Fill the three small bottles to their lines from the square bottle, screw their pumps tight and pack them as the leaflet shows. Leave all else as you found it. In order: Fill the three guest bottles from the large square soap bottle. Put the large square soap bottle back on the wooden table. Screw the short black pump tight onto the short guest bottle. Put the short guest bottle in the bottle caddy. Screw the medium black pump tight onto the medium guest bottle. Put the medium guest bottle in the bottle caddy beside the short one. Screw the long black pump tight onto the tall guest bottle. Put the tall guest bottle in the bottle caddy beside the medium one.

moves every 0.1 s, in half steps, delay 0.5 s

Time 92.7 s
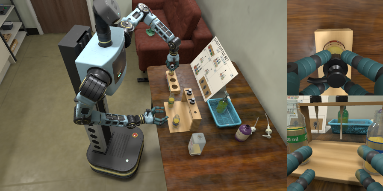C548 R532769448595504530530500405058t519463631i519537631m481537631r481463631e418726415 L552757549503600502600497508013t519516629i519486631m481490630r481509631e493667584

Lm500499500r500500501
L498502498
Lm500501500r500498500
L498498500
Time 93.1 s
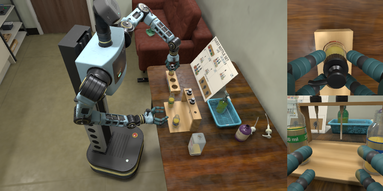C548 R532769449595504530530500405058t519463631i519537631m481537631r481463631e418726415 L552757549503600502600497508035t519527630i519475631m481477631r481524631e493667584

L498482500
L498458498
L500436488500494500500
L507420471500484500500
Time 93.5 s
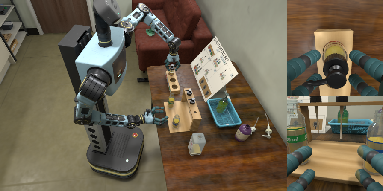C548 R532769448595504530530500405058t519463631i519537631m481537631r481463631e418726415 L552757549503600502600497508036t519526631i519473631m481474631r481527631e494667584

L516416442500466500500
L526416407500444500500
R499500496 L534422378500426500500
R499500492 L539426361500412500500
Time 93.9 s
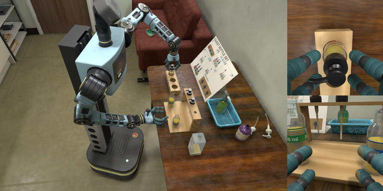C548 R532769448595504530530500405058t519463631i519537631m481537631r481463631e418726415 L552754549503600502600497508036t519526631i519474631m481474631r481526631e492666585

R501500480500502500500 L541438351500404500500t500499500i500502500m500502500r500498500
R502498466500504500500 L542454345500396500500t500495499i500507499m500507499r500493499e621500417
R504498450500506500500 L542472341498388500500t500499500i500501500m500501500r500499500e618504402
R504500438500506500500 L543486339498382500500t500495499i500506499m500507499r500493499e612504387
